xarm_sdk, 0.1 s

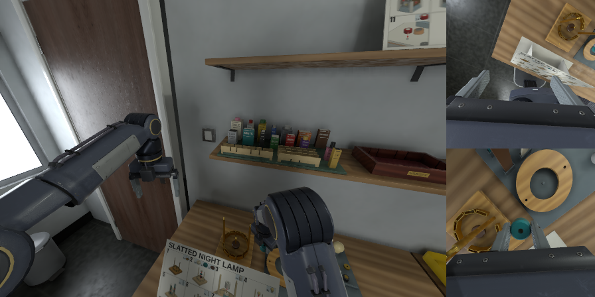R 481 -210 917, 9 -14 -99, -84 -55 0, 35. L 457 186 1260, 0 0 -100, 0 -100 0, 110. Base. Camera 65 -4 1591, 91 -5 -41, -5 -100 0
right.set_servo_cartesian([481.0, -210.0, 916.5, 179.9, -9.6, -56.6])
right.set_gripper_position(271)
left.set_servo_cartesian([456.5, 185.9, 1260.2, -180.0, 0.1, 0.0])
left.set_gripper_position(850)
base.move(0.0, 0.0, 0.0)

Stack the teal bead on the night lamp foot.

right.set_servo_cartesian([498.6, -160.4, 922.9, 180.2, -9.2, -59.7])
right.set_gripper_position(201)
left.set_servo_cartesian([456.7, 185.9, 1260.2, -180.0, 0.1, 0.0])
base.move(0.1, 0.0, 0.0)
